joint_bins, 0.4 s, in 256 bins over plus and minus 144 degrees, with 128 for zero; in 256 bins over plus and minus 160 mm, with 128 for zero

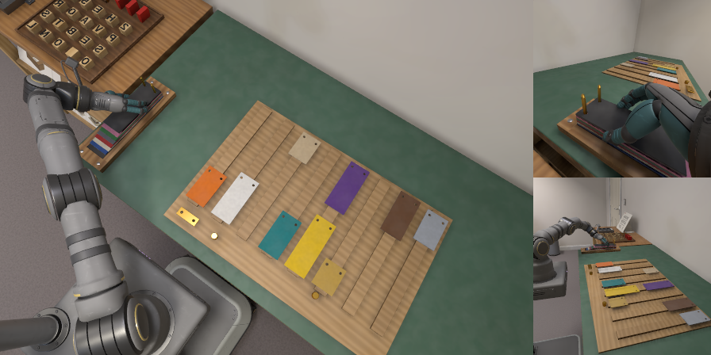R joints -53 72 24 38 104 -100 -13, 475 388 902, 65 -2 -76, 11 -99 12, 49, tips 12 6 105, 18 65 105, 4 72 106. Torso joints 511. Base. Camera 246 -173 1702, 30 17 -94, 58 -82 4

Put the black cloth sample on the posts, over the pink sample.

128 128 128 128 128 128 128 110 128 127 128 128 128 128 128 128 128 128 128 128 128
